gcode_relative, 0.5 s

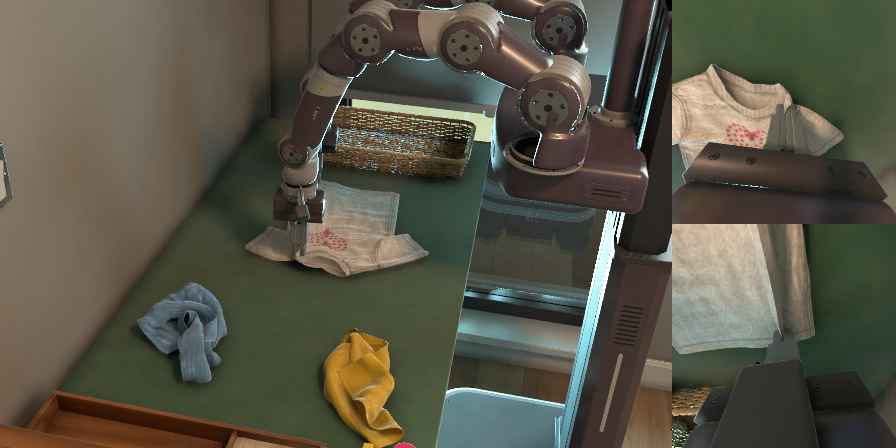R 542 -155 824, 1 1 -100, 99 14 1, 3. L 497 134 822, 0 0 -100, 99 14 0, 3. Base. Camera 116 1473 1744, 19 -83 -53, -97 -24 2

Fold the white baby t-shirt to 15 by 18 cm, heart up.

T1 G91 G1 X0.1 Y-0.8 Z6.9 A0.0 B0.0 C0.0 S0.0
T2 G91 G1 X0.1 Y-0.1 Z7.0 A0.0 B0.0 C0.0 S0.7
